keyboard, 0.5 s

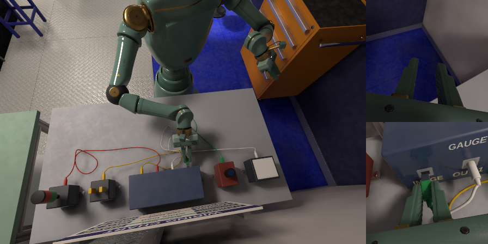R 54 784 145, 12 57 -81, -99 -1 -15, 14. L 499 668 547, 72 58 -38, -47 -1 -88, 26. Base. Camera 840, 4 92 39, 100 -4 0

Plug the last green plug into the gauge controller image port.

R> d2 f4 s12 x14
